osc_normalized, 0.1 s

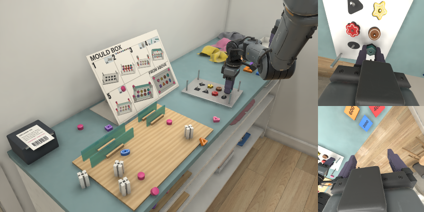R 619 -169 197, 0 0 -100, 0 -100 0, 94. L 531 120 32, 0 0 -100, 72 -70 0, 27. Base. Camera -431 673 655, 81 -18 -57, -21 -98 1

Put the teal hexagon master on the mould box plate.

[0.000, 0.000, 0.000, 0.000, 0.000, 0.000, -1.00, 0.001, 0.000, -0.015, 0.000, 0.000, 0.000, 0.99, 0.000, 0.000, 0.000]
